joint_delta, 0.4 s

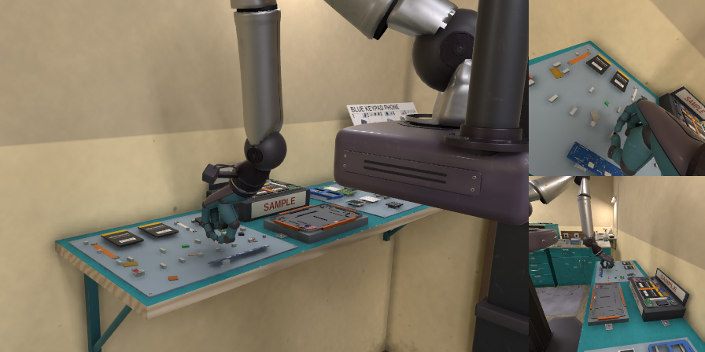R joints -31 60 -13 121 9 -34 19, 461 108 17, 0 0 -100, 100 -1 0, 0, tips 18 35 106, 19 54 108, 6 43 67, -10 40 59, -21 40 54. Torso joints 822. Base. Camera -255 677 355, 70 -68 -21, -69 -72 3

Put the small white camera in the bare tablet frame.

R499482497507499511497500t501504498i501496498m500501498r499502498l500501499 B500500500
